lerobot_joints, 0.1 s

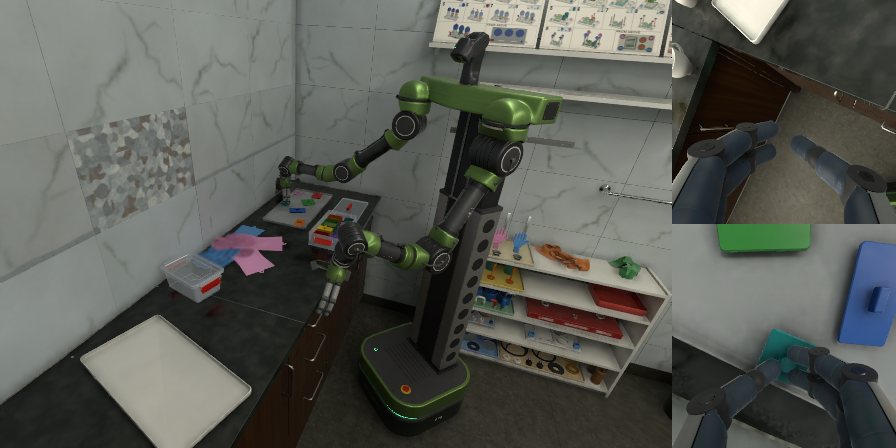R joints 55 40 48 -29 -62 -129, 424 -790 37, 0 3 -100, 14 99 3, 5, tips 0 -11 145, 12 12 146, -12 10 146. L joints 1 23 95 19 -109 64, 667 230 149, 47 28 -84, -34 -82 -47, 12, tips 0 15 145, 12 -14 147, -12 -14 146. Torso joints 688. Base. Camera 1040 962 866, -42 -78 -46, -89 45 6
{"right_j1.pos": 55.1, "right_j2.pos": 40.5, "right_j3.pos": 48.3, "right_j4.pos": -28.8, "right_j5.pos": -61.7, "right_j6.pos": -129.2, "right_grip.pos": 4, "right_thumb_x.pos": 0.0, "right_thumb_y.pos": -11.2, "right_thumb_z.pos": 144.6, "right_index_x.pos": 11.5, "right_index_y.pos": 11.8, "right_index_z.pos": 146.3, "right_middle_x.pos": -11.5, "right_middle_y.pos": 9.9, "right_middle_z.pos": 146.4, "left_j1.pos": 0.7, "left_j2.pos": 23.2, "left_j3.pos": 95.2, "left_j4.pos": 19.2, "left_j5.pos": -108.6, "left_j6.pos": 63.9, "left_grip.pos": 10, "left_thumb_x.pos": 0.0, "left_thumb_y.pos": 15.2, "left_thumb_z.pos": 145.1, "left_index_x.pos": 11.5, "left_index_y.pos": -14.0, "left_index_z.pos": 146.8, "left_middle_x.pos": -11.5, "left_middle_y.pos": -14.0, "left_middle_z.pos": 146.4, "t1.pos": 688.0, "forward.pos": 0.0, "left.pos": 0.0, "turn_left.pos": 0.0}

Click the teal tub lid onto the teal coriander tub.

{"right_j1.pos": 55.1, "right_j2.pos": 38.8, "right_j3.pos": 57.6, "right_j4.pos": -27.2, "right_j5.pos": -68.6, "right_j6.pos": -133.2, "right_grip.pos": 0, "right_thumb_x.pos": 0.0, "right_thumb_y.pos": -4.8, "right_thumb_z.pos": 142.0, "right_index_x.pos": 11.5, "right_index_y.pos": 5.9, "right_index_z.pos": 144.2, "right_middle_x.pos": -11.5, "right_middle_y.pos": 3.9, "right_middle_z.pos": 144.4, "left_j1.pos": 0.7, "left_j2.pos": 23.2, "left_j3.pos": 95.2, "left_j4.pos": 19.3, "left_j5.pos": -108.7, "left_j6.pos": 63.9, "left_grip.pos": 10, "left_thumb_x.pos": 0.0, "left_thumb_y.pos": 15.6, "left_thumb_z.pos": 145.1, "left_index_x.pos": 11.5, "left_index_y.pos": -14.2, "left_index_z.pos": 146.8, "left_middle_x.pos": -11.5, "left_middle_y.pos": -14.2, "left_middle_z.pos": 146.5, "t1.pos": 688.0, "forward.pos": 0.0, "left.pos": 0.0, "turn_left.pos": 0.0}
